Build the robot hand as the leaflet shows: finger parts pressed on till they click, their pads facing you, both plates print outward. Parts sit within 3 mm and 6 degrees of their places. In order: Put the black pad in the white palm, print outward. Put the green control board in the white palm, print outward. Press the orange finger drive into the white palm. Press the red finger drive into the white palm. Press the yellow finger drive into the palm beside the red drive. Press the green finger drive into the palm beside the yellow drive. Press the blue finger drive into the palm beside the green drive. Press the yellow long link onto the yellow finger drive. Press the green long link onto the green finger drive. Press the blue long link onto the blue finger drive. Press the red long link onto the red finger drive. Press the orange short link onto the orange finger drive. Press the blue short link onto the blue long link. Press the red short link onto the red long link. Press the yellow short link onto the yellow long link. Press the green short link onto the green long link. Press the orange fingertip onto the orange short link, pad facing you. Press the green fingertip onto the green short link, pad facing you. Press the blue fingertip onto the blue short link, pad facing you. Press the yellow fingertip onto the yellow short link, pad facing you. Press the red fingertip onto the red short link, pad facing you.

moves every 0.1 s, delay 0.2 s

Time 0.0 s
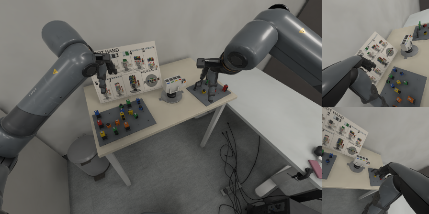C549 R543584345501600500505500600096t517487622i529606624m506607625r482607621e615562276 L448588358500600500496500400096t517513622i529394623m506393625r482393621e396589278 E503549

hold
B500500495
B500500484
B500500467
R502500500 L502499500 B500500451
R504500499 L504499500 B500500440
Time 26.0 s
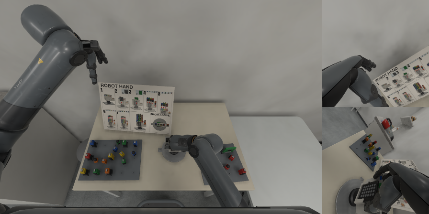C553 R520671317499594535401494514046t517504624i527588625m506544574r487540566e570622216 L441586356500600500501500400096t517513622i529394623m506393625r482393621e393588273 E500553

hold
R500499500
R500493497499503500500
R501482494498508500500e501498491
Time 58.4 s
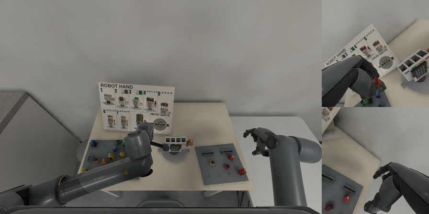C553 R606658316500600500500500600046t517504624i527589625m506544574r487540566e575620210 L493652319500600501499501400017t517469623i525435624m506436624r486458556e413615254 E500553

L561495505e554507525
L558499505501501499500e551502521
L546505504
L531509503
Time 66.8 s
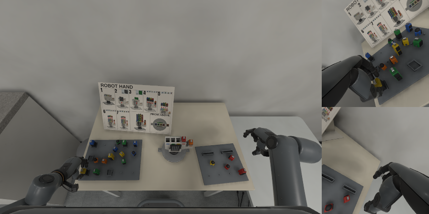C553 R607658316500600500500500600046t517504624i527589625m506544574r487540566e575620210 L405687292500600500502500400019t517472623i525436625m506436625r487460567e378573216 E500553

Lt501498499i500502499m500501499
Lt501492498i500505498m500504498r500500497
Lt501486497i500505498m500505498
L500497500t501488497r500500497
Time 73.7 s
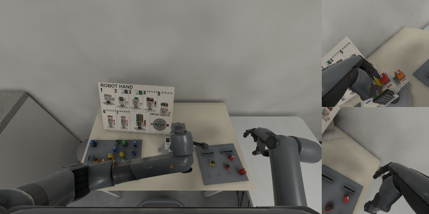C553 R606658316500600500500500600046t517504624i527589625m506544574r487540566e575620210 L522663324499600500498500400021t516474624i525437625m506437625r486457557e437618267 E500553

L499497499t500502500i500497500m500497500
L494487500t501506500i501492500m500493500r500501504
L485480502t501504500m500493500r500501505
L466491504500499500500r500501505
L449507505r500501505e456494488
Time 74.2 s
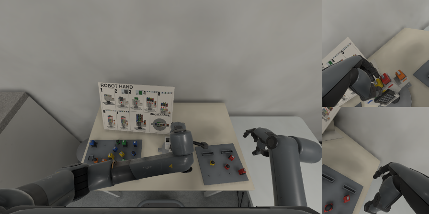C553 R606658316500600500500500600046t517504624i527589625m506544574r487540566e574620210 L520659324499600500498500400029t516477624i525432625m506432625r487458559e434618267 E500553

L440515505500499500500r500501505e450490484
L438516505r500501504e451488481
L439516506e454485479
L440516506500499500500e458481479
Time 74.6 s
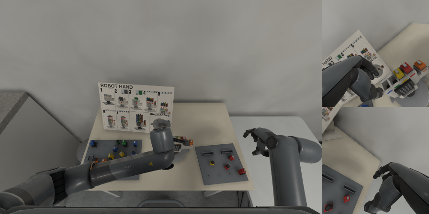C553 R607658316500600500500500600046t517504624i527589625m506544574r487540566e575620210 L495662326499600500500500400034t517478624i526428625m506429625r487459566e414614260 E500553

L440516506e461478480
L440516506500499500500e464477481
L440516506e468476482
L443516505500499500500
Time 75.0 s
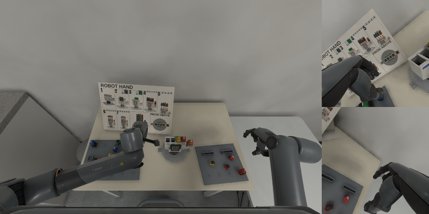C553 R606658316500600500500500600046t517504624i527589625m506544574r487540566e574620210 L468669328499600500500500400034t517478624i526428625m506429625r487460566e397605251 E500553

L458520503
L476523502500499500500
L490516501
hold
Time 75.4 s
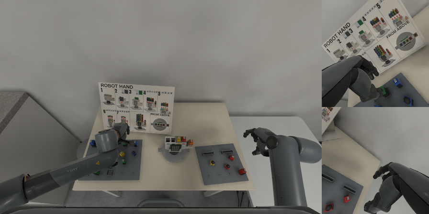C553 R607658316500600500500500600046t517504624i527589625m506544574r487540566e575620210 L451676330500600500501500400034t517478624i526428625m506429625r487460566e390599246 E500553

hold
L500500500
L500501500
L498506499500501499500
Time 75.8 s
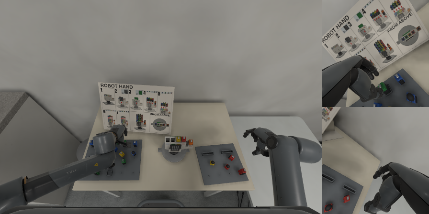C553 R606658316500600500500500600046t517504624i527589625m506544574r487540566e574620210 L449679330500600500502500400034t517478624i526428625m506429625r487460566e390600245 E500553

L497512498
L498513498
L500512499
L500511500
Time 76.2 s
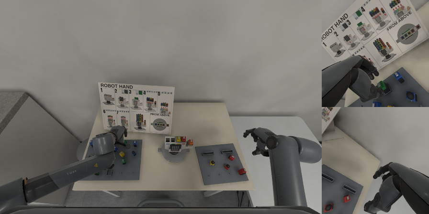C553 R606658316500600500500500600046t517504624i527589625m506544574r487540566e575620210 L449683329500600500501500400034t517478624i526428625m506429625r487460566e391601244 E500553

L500510500t500497500i500504500m500503500
L500506500t500491500i499509500m500509500
Lt500493500i499507500m500506500
Lt500495499i500503499m500502499
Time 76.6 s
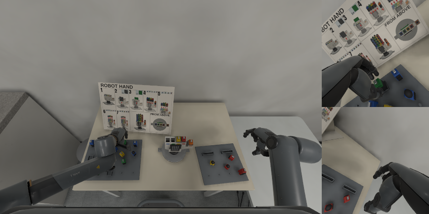C553 R606658316500600500500500600046t517504624i527589625m506544574r487540566e575620210 L449687329500600500501500400027t517475624i525432625m506432625r487460566e393603244 E500553

Lt501491497i500504498m500504498r500500497
Lt501487497i500506498m500506498
L501497500r500500497
L503484499r500500497e493492504
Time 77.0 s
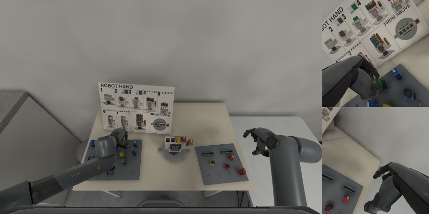C553 R606658316500600500500500600046t517504624i527589625m506544574r487540566e575620210 L449687329500600500501500400018t517470623i525435624m506436624r487460564e393603244 E500553

L508469499i499507498r500500497
L524462498500501500500r500500497
L541461496m500506498r500500497
L550461495
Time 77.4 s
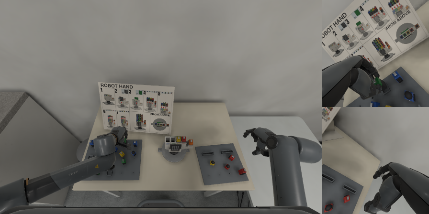C553 R607658316500600500500500600046t517504624i527589625m506544574r487540566e575620210 L454676329501600500500500400018t517470623i525436624m506436624r487459561e391600246 E500553

L551461495500501500500r500499497e519513520
L551461495e523513523
L552464495e529516525
L555471495500501500500t501489497r500499499e537519526
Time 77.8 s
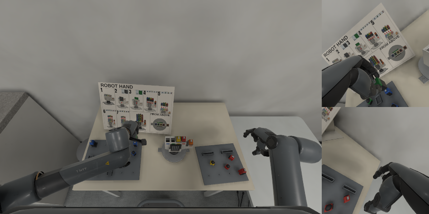C553 R606658316500600500500500600046t517504624i527589625m506544574r487540566e574620210 L472661327501600501500501400018t517470623i525436624m506436624r487459558e398605254 E500553

L558478494e544519527
L560487494500501501500e549516525
L559496494e549513520
L547504495501501500500e540509513
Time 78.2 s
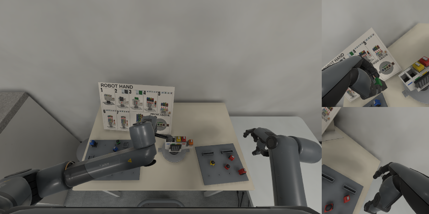C553 R606658316500600500500500600046t517504624i527589625m506544574r487540566e575620210 L500649324500600501499501400018t517470623i525436624m506436624r486458556e417613265 E500553

L532509496e526505507
L515508498
hold
L499500500
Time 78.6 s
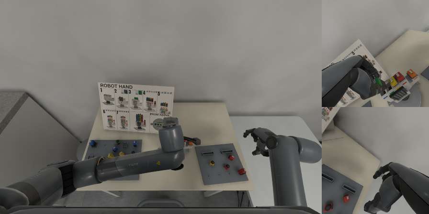C553 R606658316500600500500500600046t517504624i527589625m506544574r487540566e574620210 L515652323500600501498501400018t517470623i525436624m506436624r486458556e429616269 E500553

hold
hold
L501501499499500501500
L501503499498500502500
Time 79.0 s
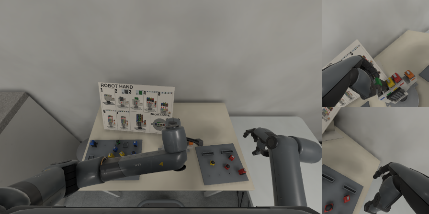C553 R606658316500600500500500600046t517504624i527589625m506544574r487540566e575620210 L515652323500600501498502400018t517470623i525436624m506436624r486458556e429616269 E500553

L500504500499500502500
L499505500
L500505499
L500505500i500506499r500499500
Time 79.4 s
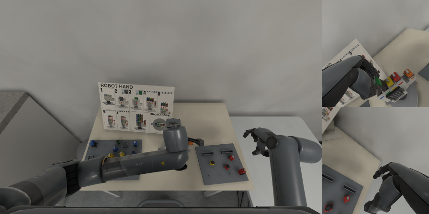C553 R606658316500600500500500600046t517504624i527589625m506544574r487540566e575620210 L515653323498600500498500400018t517470623i525436624m506436624r486458556e431616269 E500553

L500504500
L500504500
hold
hold
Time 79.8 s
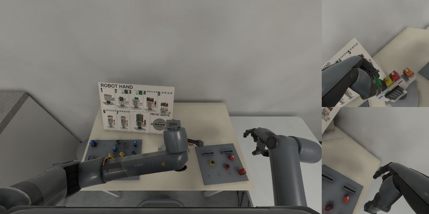C553 R606658316500600500500500600046t517504624i527589625m506544574r487540566e575620210 L515656323498600500498500400018t517470623i525436625m506436624r486457556e431616269 E500553

hold
L499505500t502482494i499509497m500509496
L499510500t503475490i499513496m500513494
L500512500t503475490
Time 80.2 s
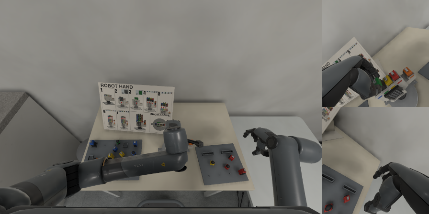C553 R606658316500600500500500600046t517504624i527589625m506544574r487540566e575620210 L516656323498600500498500400018t517470623i525436625m506436624r486457556e431616268 E500553

L500512500t503474490i499515495m500514494
L500510499
L500508499
L500507500
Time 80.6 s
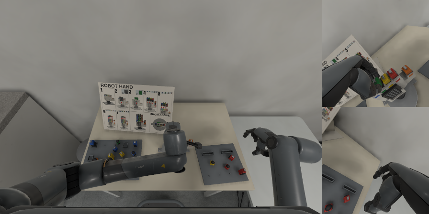C553 R606658316500600500500500600046t517504624i527589625m506544574r487540566e575620210 L515662323498600500498500400016t517469623i525436625m506436624r486457556e431617267 E500553

L499507500
L499510499
L499512500
L499512500
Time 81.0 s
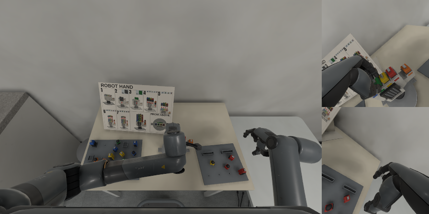C553 R607658316500600501500499600046t517504624i527589625m506544574r487540566e575620210 L516663324498600501498501400016t517469623i525436624m506437624r486457556e431617268 E500553

L499510499
L499507499
L499503500
L499499500
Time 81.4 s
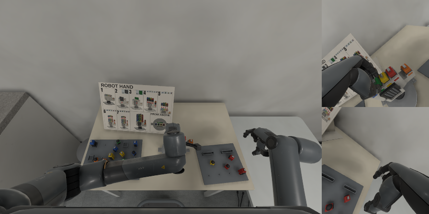C553 R607658316500600500500500600046t517504624i527589625m506544574r487540566e575620210 L516663323498600501498501400016t516469623i525437624m506437624r486457556e431617267 E500553

L500496499e499498504
L500496499
hold
hold
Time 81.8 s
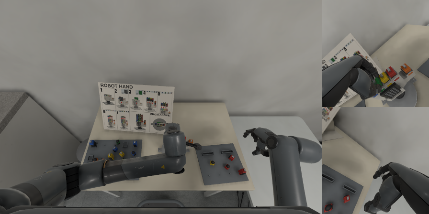C553 R606658315500600500500500600046t517504624i527589625m506544574r487540566e575620209 L515662322498600500498500400016t517469623i525436625m506437624r486457556e430617267 E500553

L500497500500500500500t502479493i499511497m500510496
L500498500t501493498i500504499m500504499
Lt500501500i500499500m500499500
L500499499t500501500i500499500m500499500
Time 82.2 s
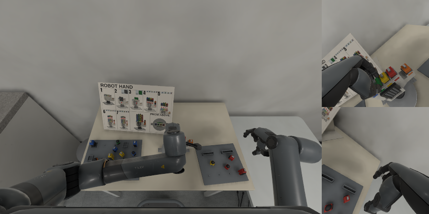C553 R606658316500600500500500600046t517504624i527589625m506544574r487540566e575620210 L515662323498600500498500400018t517470623i525436625m506436625r486457556e430617268 E500553

L500498499t500501500i500498500m500498500
L499496499t500502500i500498500m500498500
L494487500t500506500i501495500m500495500r500501502
L486480501t500506500i501495500m500494500r500501505
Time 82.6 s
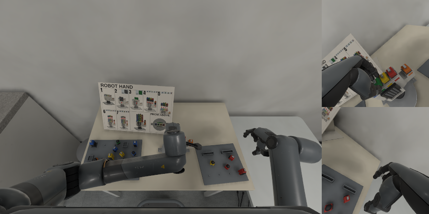C553 R606658316500600500500500600046t517504624i527589625m506544574r487540566e575620210 L515661323498600500498500400022t517472623i525433625m506434625r486457556e430617268 E500553

L467489502m500496500r500501505
L449502503r500501505
L440509503r500501505e449486481
L438511503r500501504e449480480
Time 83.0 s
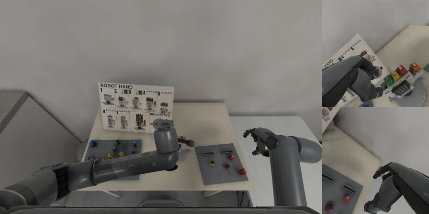C553 R606658316500600500500500600046t517504624i527589625m506544574r487540566e574620210 L499657324498600500498500400033t517477623i526428625m506428625r487458563e419614264 E500553

L439511504500500499500r500501503e452477477
L440511503e456474476
L440511503e461472477
L440510503e465469478
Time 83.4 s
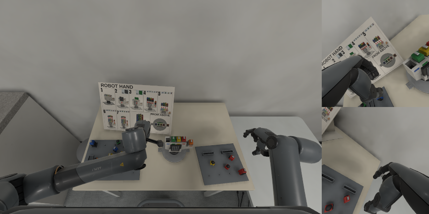C553 R606658316500600500500500600046t517504624i527589625m506544574r487540566e575620210 L472662325499600500497500400033t517478623i526428625m506428625r487460566e398605254 E500553

L439510504e469467479
L439511504499499499500e474467481
L439511503e478468483
L439510503e482469485
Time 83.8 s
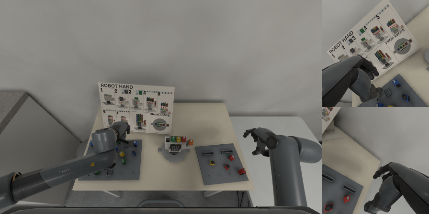C553 R607658316500600500500500600046t517504624i527589625m506544574r487540566e575620210 L446667327499600499498499400033t517478623i526428625m506428625r487460566e384591245 E500553

L440510504e485471487
L440510504501500500500e489475490
L440511503
L444511503
